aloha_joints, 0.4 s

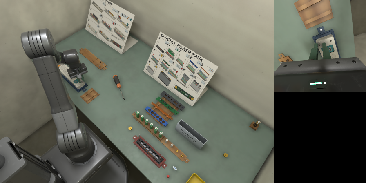R joints -61 41 97 0 42 168, 337 364 884, 0 0 -100, -96 28 0, 13. Torso joints 471. Base. Camera 31 -435 1944, 39 38 -84, 70 -72 1
[-1.064, 0.717, 1.688, -0.006, 0.733, 2.926, 0.12, 0.471, 0.000, 0.000, 0.000]

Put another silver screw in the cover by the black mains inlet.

[-1.008, 0.726, 1.593, -0.003, 0.822, 2.374, 0.15, 0.471, 0.000, 0.000, 0.000]
